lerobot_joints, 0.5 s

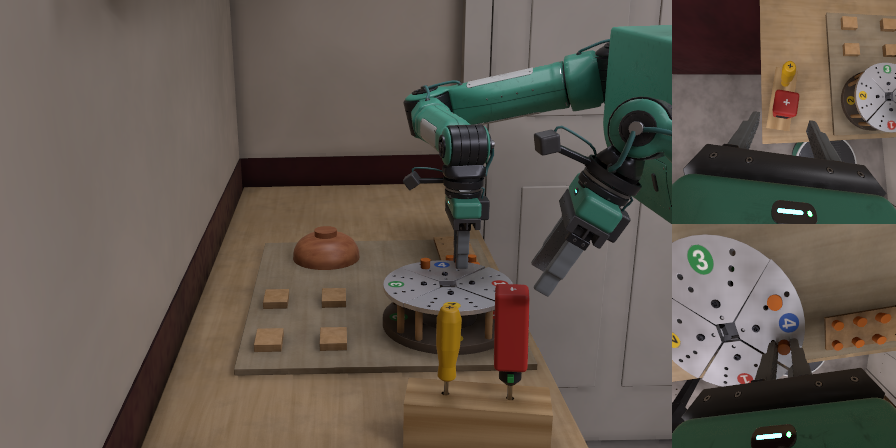R joints 76 22 -87 115 -104 93 -84, 446 -11 105, 1 0 -100, -6 -100 0, 19. L joints 123 99 -111 136 83 -74 24, 435 415 252, 47 -12 -87, -25 -97 0, 70. Torso joints 692. Base. Camera 743 1322 635, -5 -95 -32, -100 6 -2
{"right_j1.pos": 75.7, "right_j2.pos": 22.2, "right_j3.pos": -87.4, "right_j4.pos": 115.2, "right_j5.pos": -103.8, "right_j6.pos": 92.8, "right_j7.pos": -84.2, "right_grip.pos": 18, "left_j1.pos": 122.7, "left_j2.pos": 98.9, "left_j3.pos": -111.3, "left_j4.pos": 136.0, "left_j5.pos": 82.7, "left_j6.pos": -74.5, "left_j7.pos": 24.2, "left_grip.pos": 64, "t1.pos": 692.2, "forward.pos": 0.0, "left.pos": 0.0, "turn_left.pos": 0.0}

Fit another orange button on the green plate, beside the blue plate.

{"right_j1.pos": 77.1, "right_j2.pos": 22.4, "right_j3.pos": -86.1, "right_j4.pos": 116.0, "right_j5.pos": -101.7, "right_j6.pos": 94.1, "right_j7.pos": -83.8, "right_grip.pos": 28, "left_j1.pos": 122.8, "left_j2.pos": 99.0, "left_j3.pos": -111.3, "left_j4.pos": 136.0, "left_j5.pos": 82.7, "left_j6.pos": -74.5, "left_j7.pos": 24.2, "left_grip.pos": 64, "t1.pos": 692.2, "forward.pos": 0.0, "left.pos": 0.0, "turn_left.pos": 0.0}
